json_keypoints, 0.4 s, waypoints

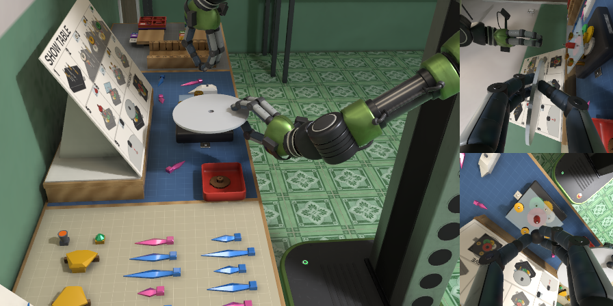R 487 -130 182, 0 0 -100, -76 65 0, 11, tips 0 -15 144, 12 12 146, -12 13 146. L 415 50 147, 65 -74 17, 12 -13 -98, 0, tips 0 9 144, 12 -7 146, -12 -6 146. Base. Camera 528 928 625, -9 -83 -56, -100 9 2
{"right": {"points": [487.8, -129.9, 301.9, 499.3, -140.1, 181.9, 475.6, -120.1, 182.0], "thumb": [0.0, -15.2, 143.7], "index": [11.5, 12.5, 146.2], "middle": [-11.5, 13.1, 146.3]}, "left": {"points": [337.6, 138.8, 125.9, 416.2, 48.3, 137.0, 413.9, 50.9, 156.6], "thumb": [0.0, 8.7, 143.8], "index": [11.5, -7.2, 145.5], "middle": [-11.5, -6.4, 145.6]}, "base": [0.0, 0.0, 0.000]}

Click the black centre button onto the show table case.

{"right": {"points": [488.9, -129.5, 301.5, 496.3, -135.7, 181.5, 481.0, -122.8, 181.6], "thumb": [0.0, 2.1, 136.3], "index": [11.5, -3.3, 139.5], "middle": [-11.5, -3.9, 138.3]}, "left": {"points": [349.0, -2.8, 111.9, 422.7, -97.5, 122.5, 420.5, -94.8, 142.3], "thumb": [0.0, -16.3, 129.8], "index": [11.5, 18.9, 129.5], "middle": [-11.5, 16.6, 132.6]}, "base": [-0.1, 0.0, 0.000]}
